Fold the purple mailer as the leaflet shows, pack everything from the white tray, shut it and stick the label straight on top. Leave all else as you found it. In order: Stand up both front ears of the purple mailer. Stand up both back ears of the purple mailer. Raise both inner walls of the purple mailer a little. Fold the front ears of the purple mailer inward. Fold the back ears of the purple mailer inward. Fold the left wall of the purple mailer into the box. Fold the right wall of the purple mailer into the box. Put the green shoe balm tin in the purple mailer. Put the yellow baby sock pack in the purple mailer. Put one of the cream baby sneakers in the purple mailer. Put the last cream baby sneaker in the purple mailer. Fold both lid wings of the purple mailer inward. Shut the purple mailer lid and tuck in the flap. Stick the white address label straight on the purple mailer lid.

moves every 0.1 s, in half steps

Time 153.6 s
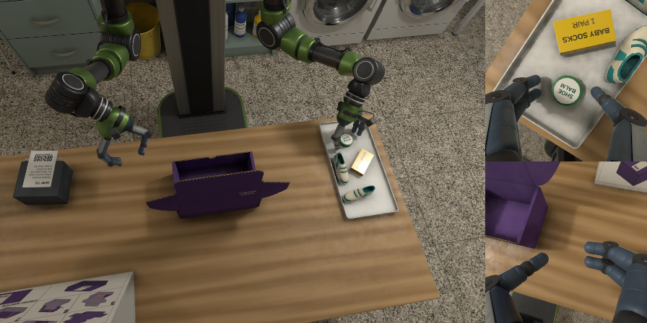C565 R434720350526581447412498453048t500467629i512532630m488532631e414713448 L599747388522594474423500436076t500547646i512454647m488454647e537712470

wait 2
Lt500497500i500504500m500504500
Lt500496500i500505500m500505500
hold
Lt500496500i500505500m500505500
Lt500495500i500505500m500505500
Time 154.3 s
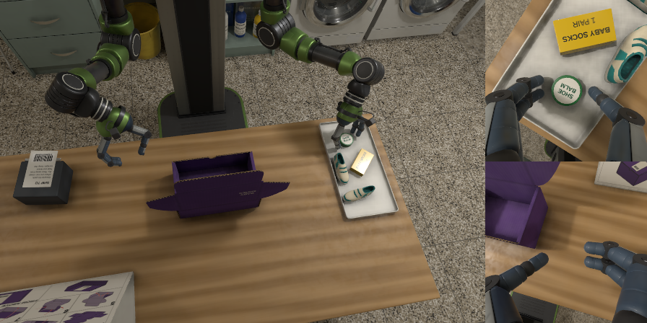C565 R434720350526581447412498453048t500467629i512532630m488532631e414713448 L599747388522594474423500436066t500543646i512459647m488459647e537712470

Li500505500m500505500
Lt500495500i500505500m500505500
Lt500495500i500505500m500505500
Lt500495500i500505500m500505500
Lt500495500i500505500m500505500
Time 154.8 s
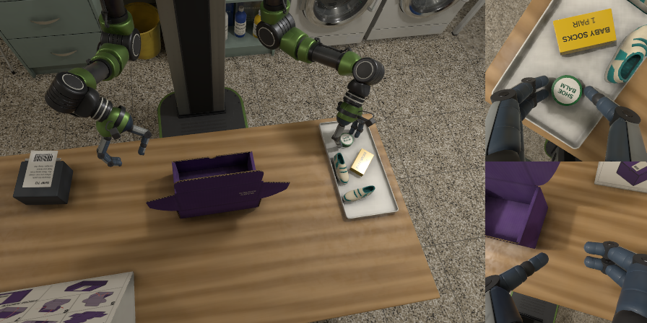C565 R434720350526581447412498453048t500467629i512532630m488532631e414713448 L599747388522594474423500436054t500536646i512466647m488466647e537712470

Lt500495500i500505500m500505500
Lt500494500i500505500m500505500
Lt500494500i500505500m500506500
Lt500494500i500505500m500506500
Lt500500499i500505500m500501500
Lt500496499i500502499m500503499
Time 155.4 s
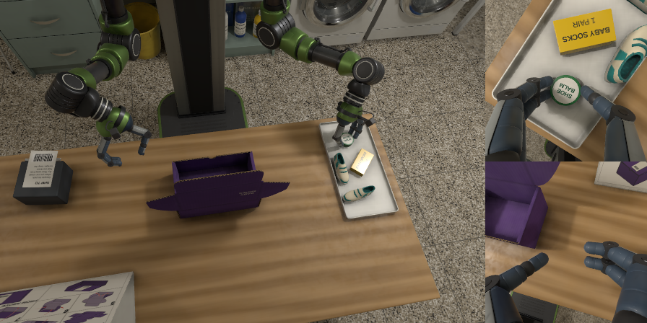C565 R434720350526581447412498453048t500467629i512532630m488532631e414713448 L599747388522594474423500436042t500530646i512473647m488471647e537712470

Lt500489497i500506498m500508498
Lt500482495i500510497m500512497
L500492502t500481494i500512497m500514496
L500456502t500483495
L498412500i500513497m500515496
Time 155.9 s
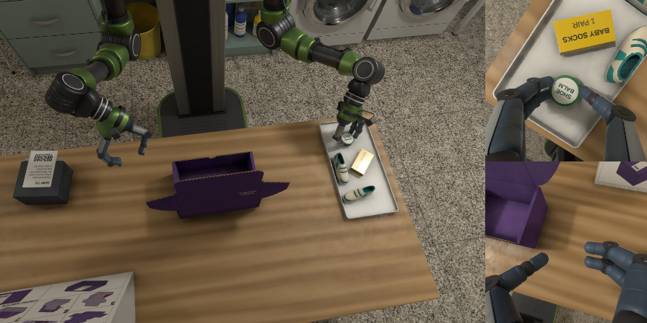C565 R434720350526581447412498453048t500467629i512532630m488532631e414713448 L599746388522594474423500436039t500528645i512473646m488471647e538712470

L489382496
L473374492500502500500
L440396481500508500500
L411424470500512500500
L386456461500514500500
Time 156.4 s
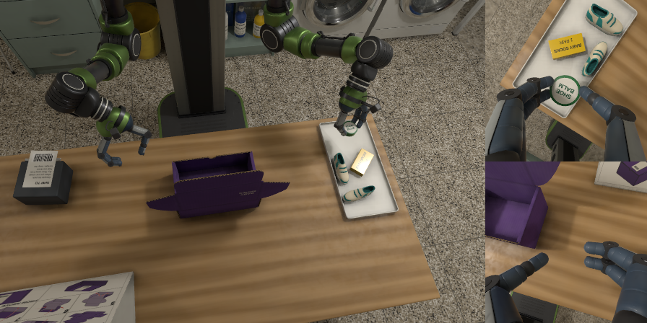C565 R434720350526581447412498453048t500467629i512532630m488532631e414713448 L592724385521594473421500439039t500528645i512473647m488471647e540711466

L375478458500516500500
L371492457500516502500
L370496455500518502500
L368500455500518502500
L368498455498518500500
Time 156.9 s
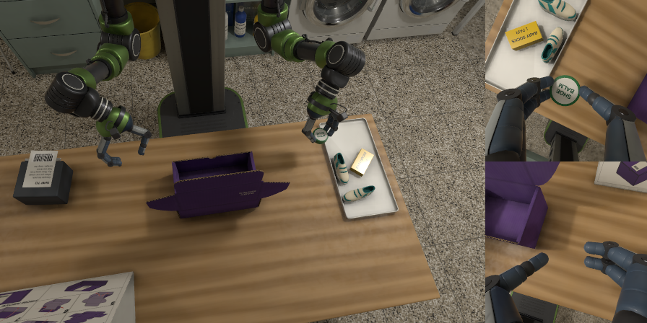C565 R434720350526581447412498453048t500467629i512532630m488532631e414713448 L566722375518594472415501448039t500528645i512473647m488471647e534712465

L368498455498516500500
L368498455498516500500
L368498455499516502500
L368498455499518502500
L368498455500518502500
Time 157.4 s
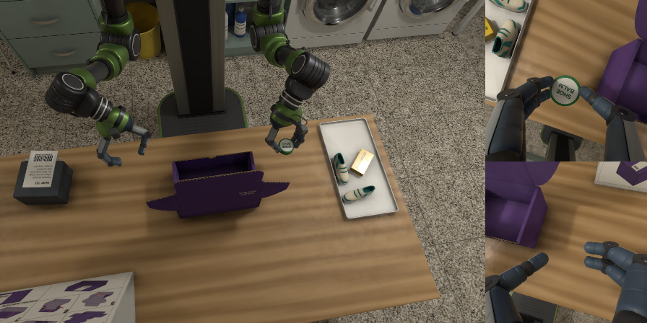C565 R434720350526581447412498453048t500467629i512532630m488532631e414713448 L540722365515594469409501458039t500528645i512473647m488471647e530712463

L368498455500518500500
L368500455500518500500
L368498455498518500500
L368498455499518502500
L368498455499516502500
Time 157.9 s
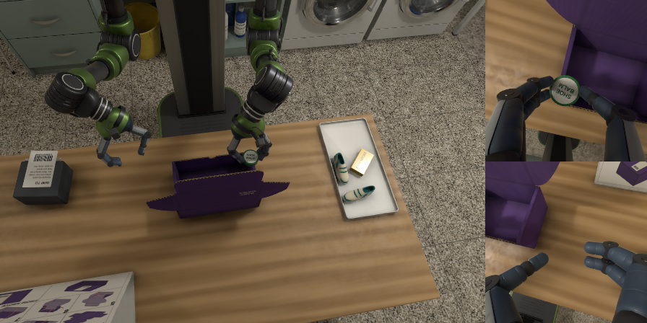C565 R434720350526581447412498453048t500467629i512532630m488532631e414713448 L514722355511594468405501469039t500528645i512473647m488471647e525710455

L368498455499516502500
L368498455499516502500
L370498455498518500500
L377498457500518500500
R500498502 L409498470
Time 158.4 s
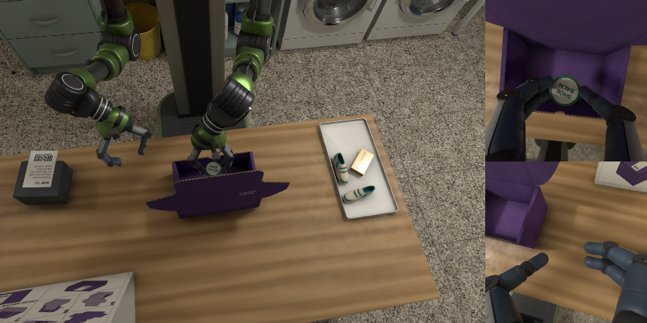C565 R434720350526581447412498453048t500467629i512532630m488532631e414713449 L490722347508594467402501479039t500528645i512473647m488471647e517706444

hold
hold
hold
L500498502499500502500
hold
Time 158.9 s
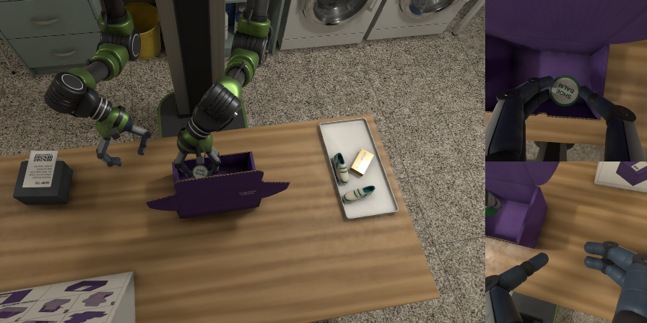C565 R433720350526581447412498453048t500467629i512532630m488532631e414713449 L481722343507594467401501483039t500528645i512473647m488471647e515705441

L500498502
L500502502
L502528501
L502558501500502500500
L503582503
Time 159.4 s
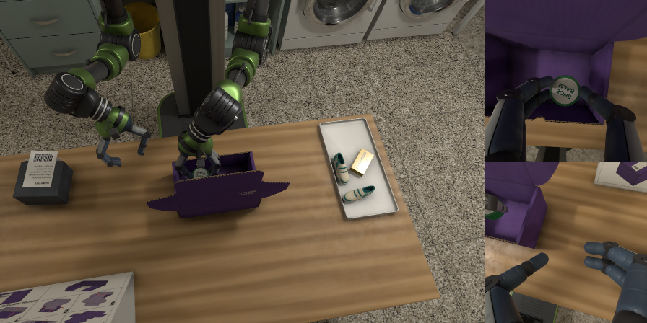C565 R433720350526581447412498453048t500467629i512532630m488532631e414713448 L481726343506594467401500483039t500528645i512473647m488471647e515705443

L502590501
L502588501
L500580502t500485496i500513496
L500564502
L501550504
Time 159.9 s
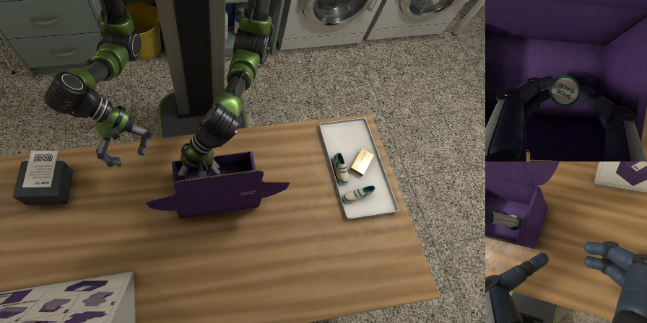C565 R433720350526581447412498453048t500467629i512532630m488532631e414713448 L481744343506594467401500484039t500528645i512473646m488471647e516707447

L501530504
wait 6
L502498501
hold
hold
L502498501t500492498i500507498m500508498
Lt500501500i500501500m500501500
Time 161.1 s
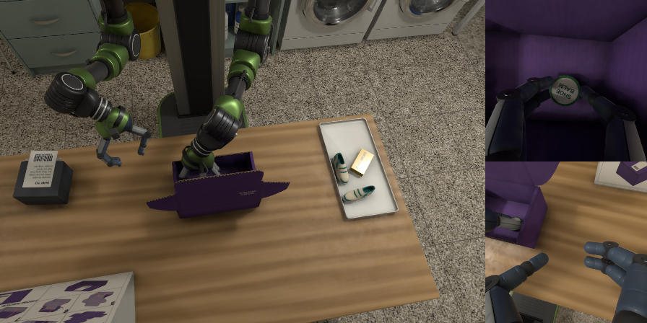C565 R433720350526581447412498453048t500467629i512532630m488532631e414713448 L481747343506594467401500484039t500528645i512473646m488471647e517707448

Lt500502500i500499500m500498500
Lt500502500i500497500m500497500
Lt500503500i500496500m500496500
Lt500507500i500491500m500492500
Lt500515500i500484500m500485499
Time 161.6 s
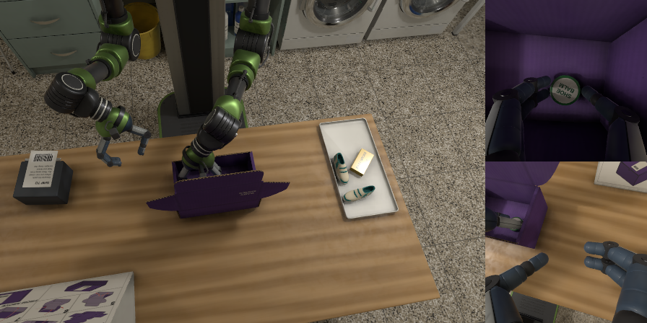C565 R433720350526581447412498453048t500467629i512532630m488532631e414713448 L481747343506594467401500484052t500534645i512467647m488465647e517707448

Lt500522500i500477500m500479499
Lt500527500i500473500m500475499
Lt500528499i500477500m500478500
Lt500522498
Lt500515498
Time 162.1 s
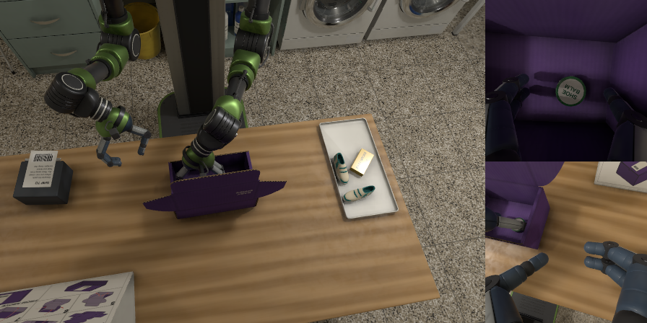C565 R433720350526581447412498453048t500467629i512532630m488532631e414713448 L481747343506594467401500484115t500568645i512437647m488436647e517707448

Lt500509498
hold
L500474502t500501500
L500430502t500497501
L502388501t500495501
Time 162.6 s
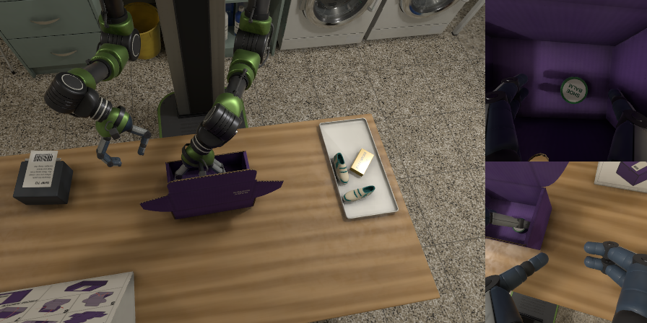C565 R433720350526581447412498453048t500467629i512532630m488532631e414713448 L481741343506594466401500484123t500574644i512435647m488434647e517707447

L507366503t500493502
L531376509500494500500t500494501
L570408516500486500500
L606444522500480500500
L630472527500476500500
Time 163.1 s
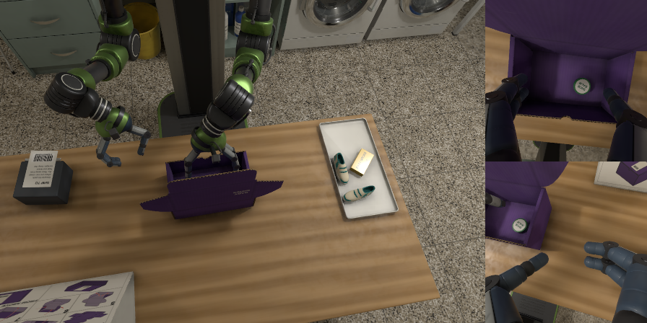C565 R433720350526581447412498453048t500467629i512532630m488532631e414713448 L492721345508594467403500477116t500567645i512435647m488434647e518706444

L640486529500474500500
L643494530502472500500
L643496530501470498500
L643498530501470498500
L645498530500472498500
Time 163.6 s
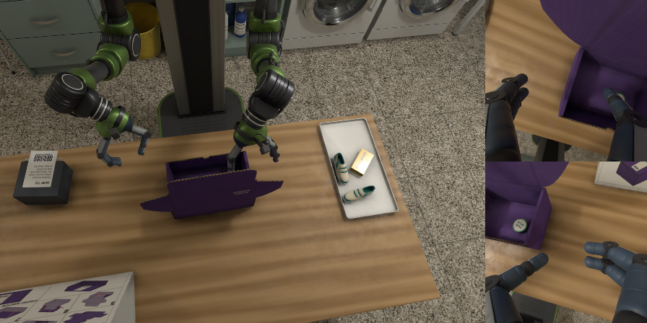C565 R434720350526581447412498453048t500467629i512532630m488532631e414713448 L521720351514594469409500458116t500567645i512435647m488434647e526709451

L645498530500472500500
L645500530500472500500
L645500530500472498500
L643504530500472498500
L643504530500472498500
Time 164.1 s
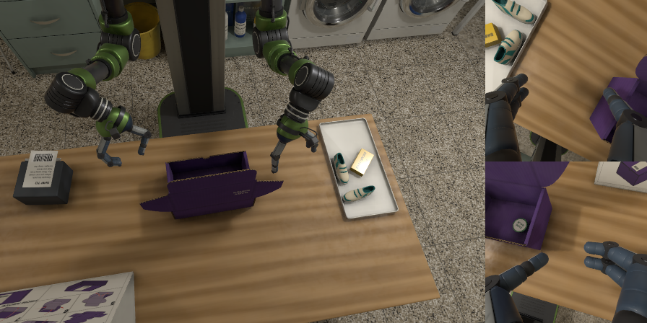C565 R434720350526581447412498453048t500467629i512532630m488532631e414713448 L547721356519594472418499443116t500567645i512435647m488434647e532710455

L643504530501470498500
L643506530501470498500
L645506530500472498500
L645508530500472500500
L645508530500472500500
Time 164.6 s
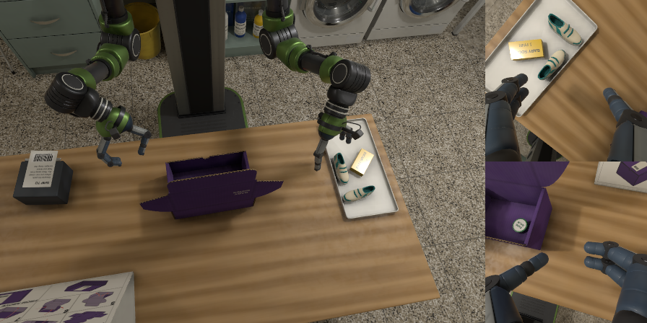C565 R434720350526581447412498453048t500467629i512532630m488532631e414713448 L579722363524594477432500427116t500567645i512435647m488434647e539709456

L642508528500472500500
L642508528500472498500
L643506530500472498500
L619504525500476498500
L576502517
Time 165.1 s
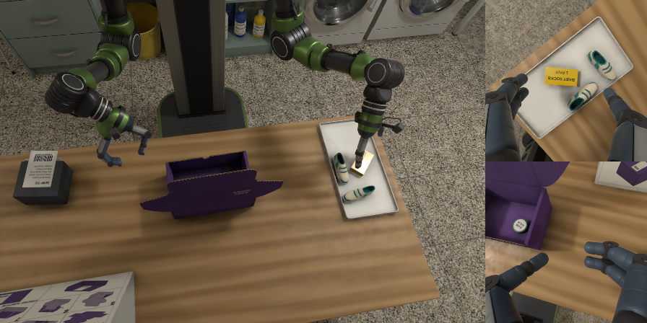C565 R434720350526581447412498453048t500467629i512532630m488532631e414713448 L604724368528594481445500416116t500567645i512435647m488434647e548707453

hold
hold
hold
hold
hold
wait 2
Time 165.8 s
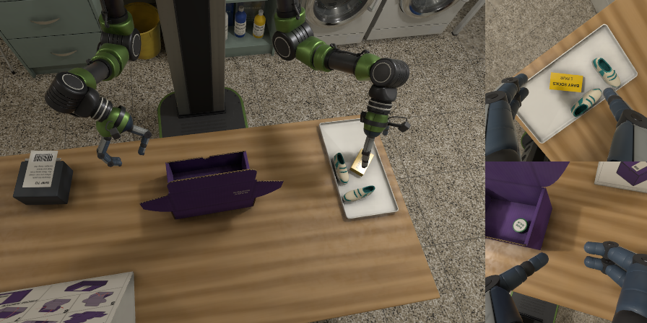C565 R434720350526581447412498453048t500467629i512532630m488532631e414713448 L609724368529594482448500415116t500567645i512435647m488434647e550706453

hold
L497498503
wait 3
L501526496500502500500t500497500i500502500m500503500
L502552491500504500500t500495501i500503501m500503501
L502572489t500497500i500502500m500502500
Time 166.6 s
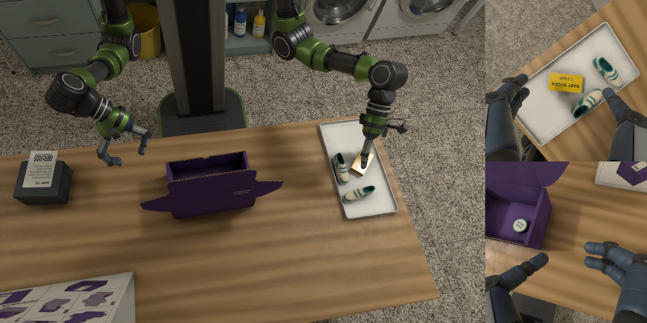C565 R434720350526581447412498453048t500467629i512532630m488532631e414713448 L609727368529594482447500415112t500565646i512436647m488436647e549707453

L502576489500504500500t500495501i500504501m500504501
L501572494t500500499i500500499m500501499
L501566498t500495500i500502500m500503500
L500562500500502498500t500502499i500499499m500499499
L498556500
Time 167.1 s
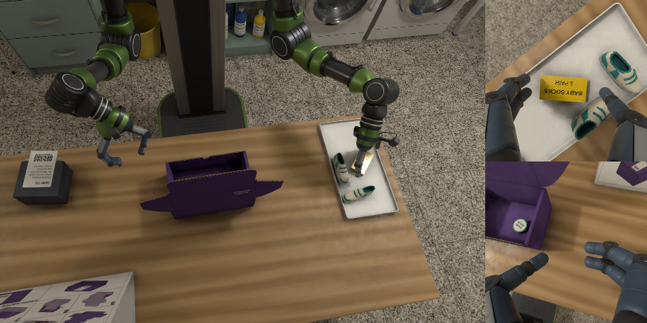C565 R434720350526581447412498453048t500467629i512532630m488532631e414713448 L609742366528594482445500416105t500561646i512439647m488439647e548707455

L498540500
Lt500502500i500499500m500499500
hold
hold
hold
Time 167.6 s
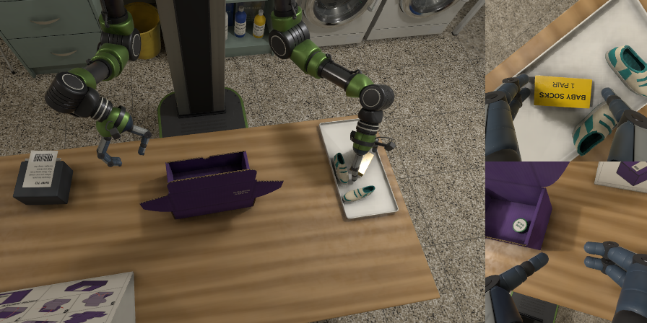C565 R434720350526581447412498453048t500467629i512532630m488532631e414713448 L609747366529594481445500417110t500564645i512437647m488437647e547708456

Lt500495500i500504500m500505500
Li500505500
Lt500495500m500505500
Lt500495500i500505500m500505500
Lt500495500i500505500m500505500
Lt500495500i500505500m500506500
Lt500495500i500505500m500506500
Lt500494500i500505500m500506500
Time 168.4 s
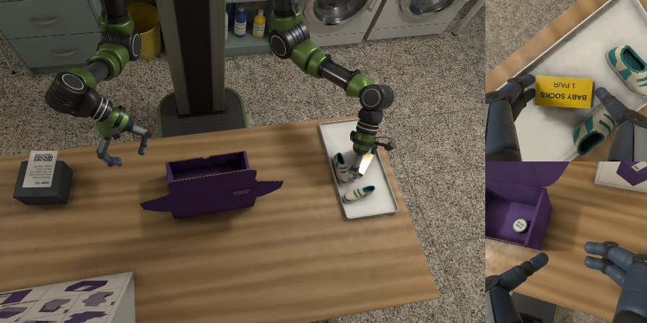C565 R434720350526581447412498453048t500467629i512532630m488532631e414713448 L609747366529594481445500417090t500554645i512446647m488448646e547708456

Lt500494500i500505500m500506500
Lt500494500i500505500m500506500
Lt500499500i500505500m500501500
Lt500497500i500502500m500503500
Lt500490500i500506500m500508500
Lt500482499i500511500m500513500
L499490502t500481499i500513500m500514500
L499456502t500481499i500515500m500516500
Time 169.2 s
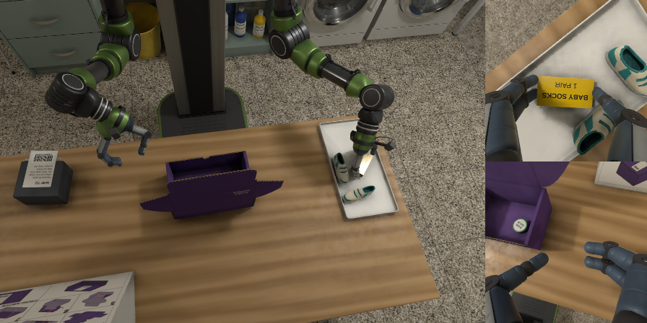C565 R434720350526581447412498453048t500467629i512532630m488532631e414713448 L609747366529594481445500417079t500548645i512451646m488452646e547708456

L499414502i500516499m500517499
L489384498500502500500
L474376496500506500500t500483498i500507499m500520498
L444396489500512502500
L413424481500518502500
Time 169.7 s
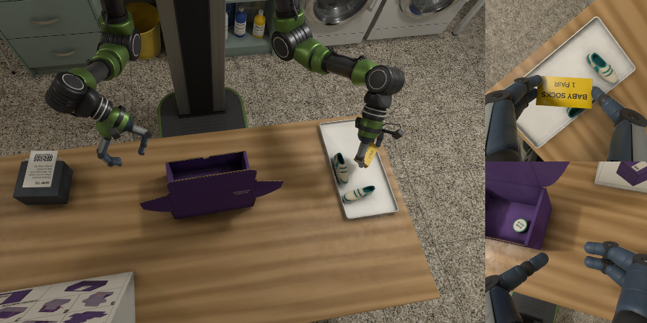C565 R434720350526581447412498453048t500467629i512532630m488532631e414713448 L604726365528594480442500419075t500545645i512456646m488451646e549706453

L389454475500524502500
L374476472500528500500
L367490470500528500500
L367496470500528500500
L367498470500530500500
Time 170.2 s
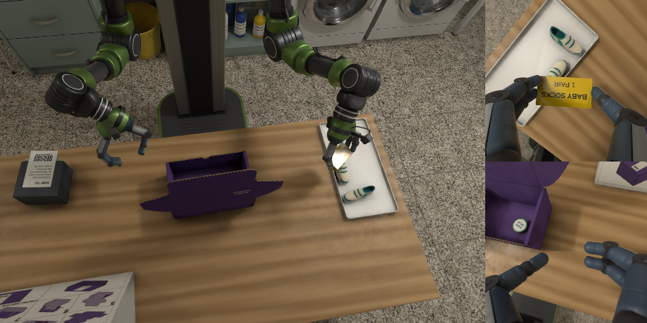C565 R434720350526581447412498453048t500467629i512532630m488532631e414713448 L579722358524594475428500431075t500545645i512456646m488451646e542708452

L367500470500530500500
L367500470500530502500
L367498470500530502500
L367498470500530502500
L367498470500530500500
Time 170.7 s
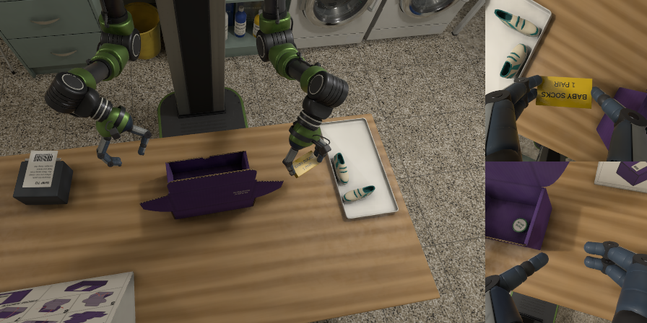C565 R434720350526581447412498453048t500467629i512532630m488532631e414713448 L553722351519594471415501447075t500545645i512456646m488451646e535708451

L367498468500530500500
L367498468498528500500
L367498470499528502500
L367498470499530502500
L367498470500530502500
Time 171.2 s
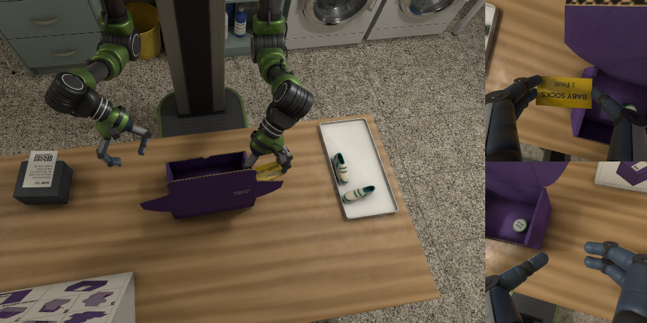C565 R434720350526581447412498453048t500467629i512532630m488532631e414713448 L526722344512594468406501465075t500545645i512456646m488451646e529707446

L367498470500530502500
L367500470500530502500
L374498470498528500500
L409498480498520500500
hold
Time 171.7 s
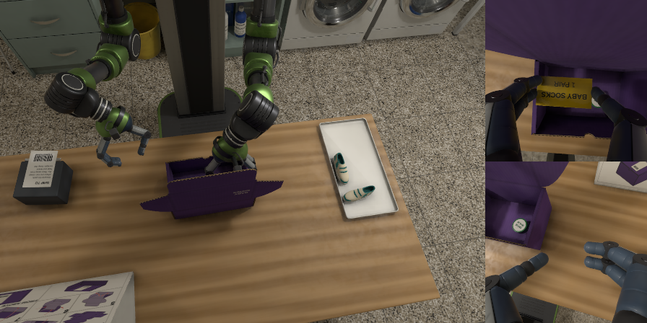C565 R433720350526581447412498453048t500467629i512532630m488532631e414713448 L502722338507594466402501482075t500545645i512456646m488451646e522704439

L481498498
hold
hold
hold
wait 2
L502498501
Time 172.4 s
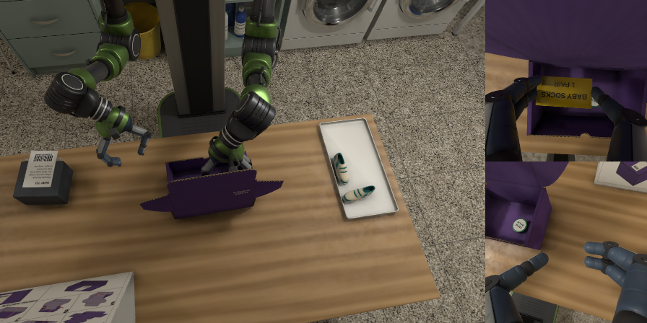C565 R433720350526581447412498453048t500467629i512532630m488532631e414713449 L501722338506594466401500484075t500545645i512456646m488451646e522704439

L505498503
hold
hold
hold
hold
L484528504500498500500
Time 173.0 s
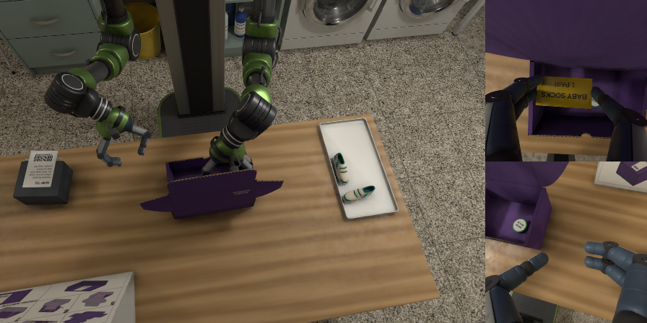C565 R433720350526581447412498453048t500467629i512532630m488532631e414713448 L501722338506594466401500483075t500545645i512456646m488451646e522704439

L472556504
L472582504500496500500
L482590504500498500500
L493588504
L499582502
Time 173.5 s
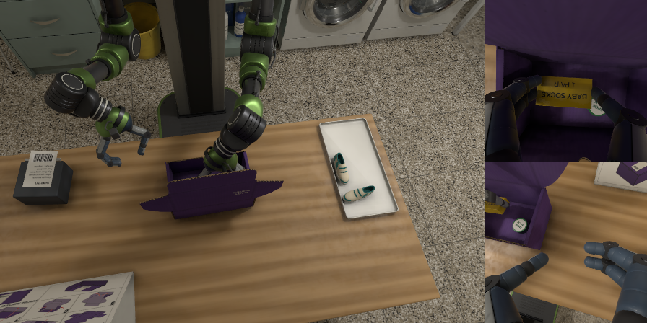C565 R433720350526581447412498453048t500467629i512532630m488532631e414713448 L497738338507594467402500482075t500545645i512456646m488451646e521706443

L501568504
L500552502
L500532502
hold
hold
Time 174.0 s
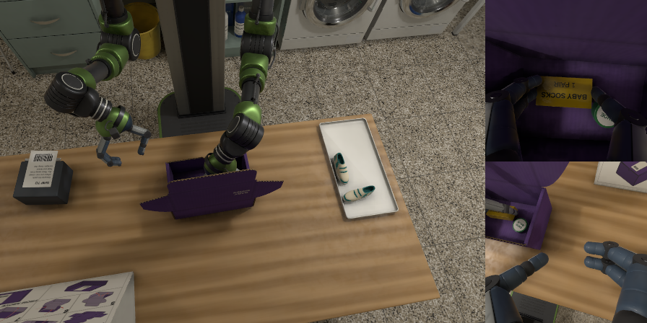C565 R433720350526581447412498453048t500467629i512532630m488532631e414713448 L497746338507594466402501482075t500545645i512456646m488451646e521707445

hold
hold
Lt500488499i500507500m500515499
Lt500496500i500502500m500505500
Lt500501500i500499500m500499500
Lt500502500i500498500m500498500
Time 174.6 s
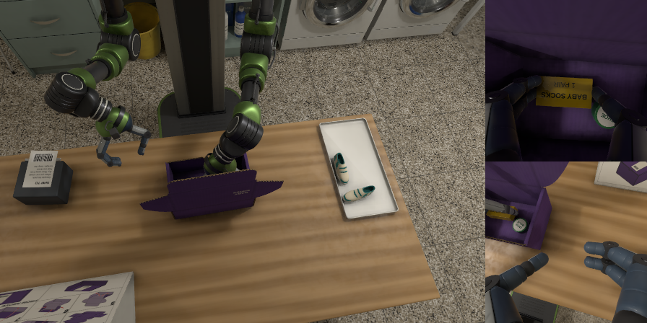C565 R433720350526581447412498453048t500467629i512532630m488532631e414713448 L497746338507594466402501482077t500547645i512456645m488449646e521707445

Lt500503500i500496500m500497500
Lt500504500i500495501m500496500
Lt500505500i500492501m500496500
Li500492502m500498500
Lt500502500
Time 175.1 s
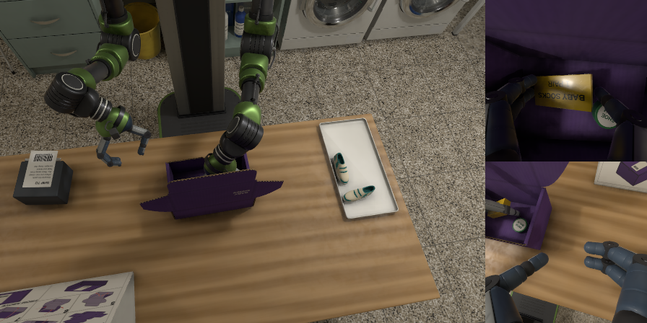C565 R433720350526581447412498453048t500467629i512532630m488532631e414713448 L497746338507594466402501482090t500552645i512447646m488444646e521707445

Li500496501
L500492502i500499501m500501500
L500454502i500501501
L502408501i500502501
L505372503i500503500m500503500
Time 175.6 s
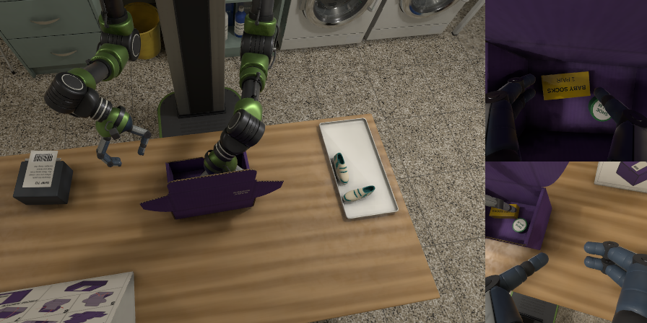C565 R434720350526581447412498453048t500467629i512532630m488532631e414713448 L497739338506594466402500482090t500552645i512446647m488445646e521706444

L516362507i500503499m500504500
L551390515
L590426524
L622460531
L638480535502498500500
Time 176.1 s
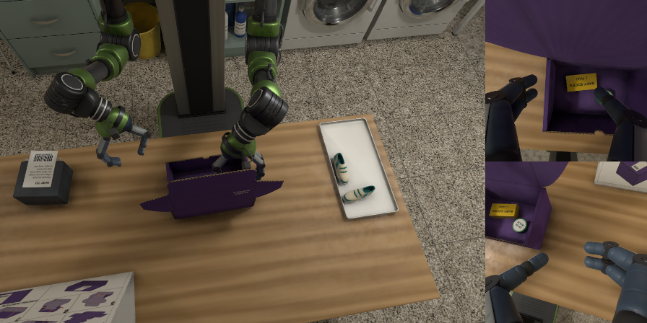C565 R433720350526581447412498453048t500467629i512532630m488532631e414713448 L511721341506594466402500482087t500552645i512449646m488448646e524705441

L644492536
L645496538
L645500538500498500500
L645500538
L645502538
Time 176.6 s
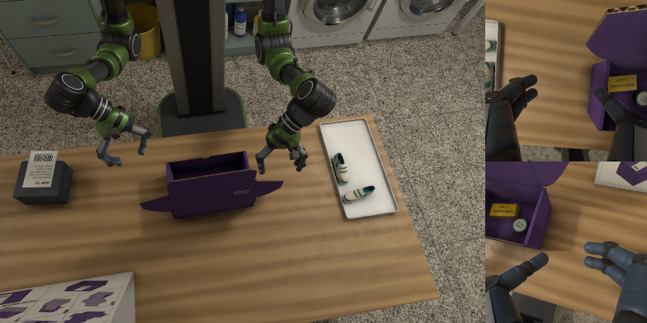C565 R434720350526581447412498453048t500467629i512532630m488532631e414713448 L540721348506594466402500481087t500552645i512449646m488448646e534707445

L645504538
L644506536
L644508536
L644510536
L645510538501498498500
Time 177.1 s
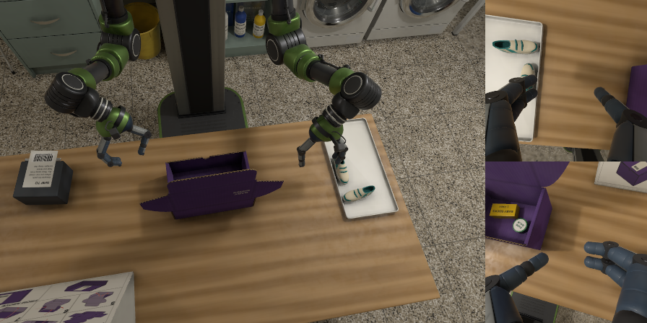C565 R434720350526581447412498453048t500467629i512532630m488532631e414713448 L569722355506594466402500481087t500552645i512449646m488448646e543705446

L643512538
L636510536
L599508528500498500500
hold
hold
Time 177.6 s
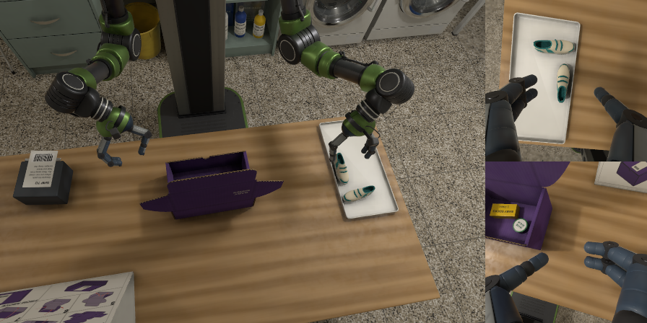C565 R434720350526581447412498453048t500467629i512532630m488532631e414713448 L590724361506594466402499480087t500552645i512449646m488448646e553703446

hold
hold
hold
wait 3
L496498501
hold
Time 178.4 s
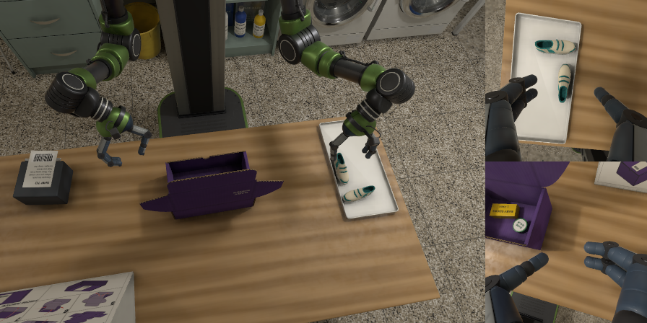C565 R434720350526581447412498453048t500467629i512532630m488532631e414713448 L590724361507594467402500480087t500552645i512449646m488448646e553703446

hold
hold
hold
L498520500500504500500t500494500i500506500m500506500
L496542499500508500500
L493558497500510500500t500494500m500506500
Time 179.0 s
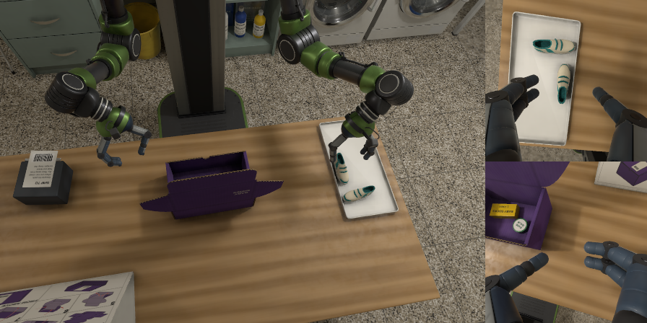C565 R434720350526581447412498453048t500467629i512532630m488532631e414713448 L590727361506594467402500481080t500549645i512453646m488452646e553703446

L493562497500510500500t500494500i500506500m500506500
L494560499500508498500t500498500i500501500m500502500
L496556499500506498500t500494500i500505500m500505500
L496552501t500498500i500503500m500503500
L498548500t500493500i500505500m500505500
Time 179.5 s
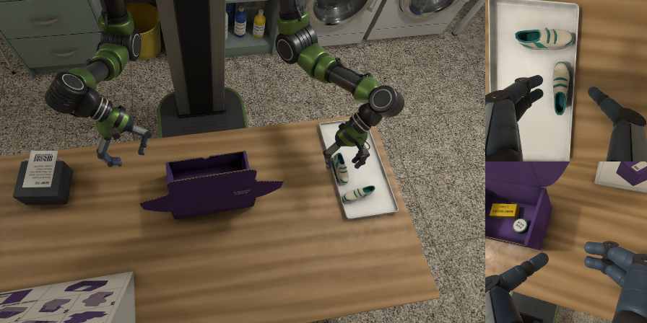C565 R434720350526581447412498453048t500467629i512532630m488532631e414713448 L589739360505594466401500487067t500542645i512458646m488458646e551704448

L499548502500502500500t500500501i500501500m500501500
L499544502t500501500
L499532502
Lt500501500
hold
